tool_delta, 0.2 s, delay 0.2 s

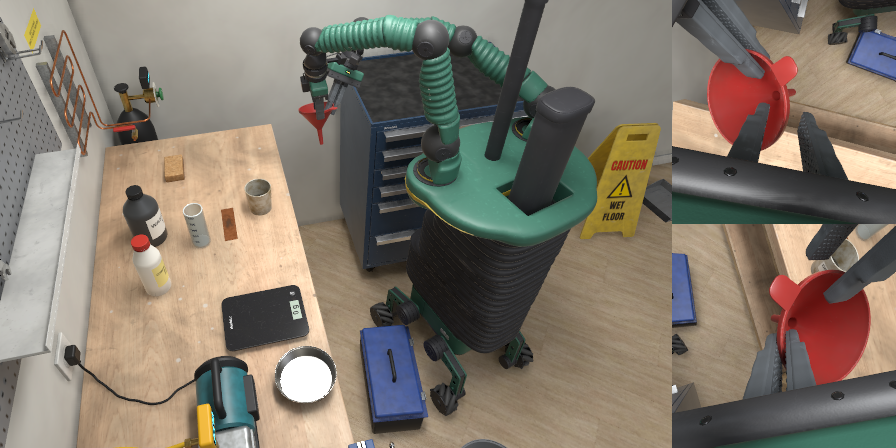R -19 973 1411, -37 82 -44, -87 -47 -13, 7. L -53 931 1347, 3 98 21, 21 20 -96, 32. Base. Camera 1211, 0 73 68, 100 0 0

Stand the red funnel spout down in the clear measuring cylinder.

R500500500500500500493 L500500525500500500500 B500500500
